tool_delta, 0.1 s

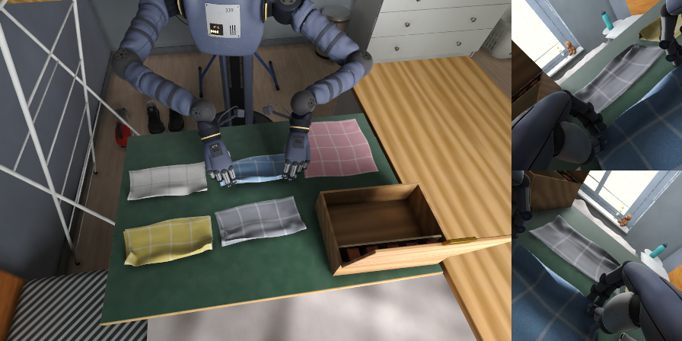R -79 762 504, 14 98 -14, 30 -17 -94, 0, tips 16 43 122, 23 57 125, 6 57 124, -10 41 59, -22 41 53. L 102 762 529, -10 98 -17, 6 17 98, 4, tips 15 -39 123, 23 -58 125, 6 -58 124, -10 -41 59, -22 -40 53. Base. Camera 799, 0 82 58, 100 0 0

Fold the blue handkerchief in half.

R500500500500500500525t498484502i501509500m500510501r500500505l500498503 L500500500500500500520t499512501i500492500m501492501r500501507l501500503 B500500500
